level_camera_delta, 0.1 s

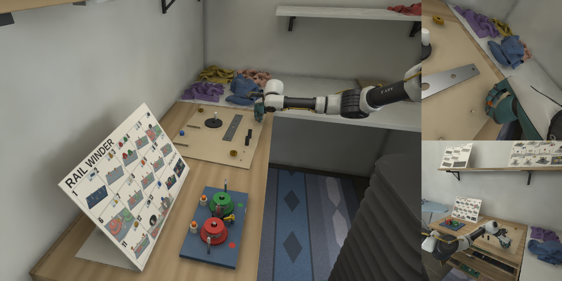R 240 619 1160, 0 100 0, -13 0 99, 6, tips 16 37 123, 24 57 124, 7 58 124, -10 40 63, -21 40 57. Base. Camera 642, 0 54 84, 100 0 0

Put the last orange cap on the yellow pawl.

R500476500500500500495t501508497i500497498m500497498r500500498l501500499
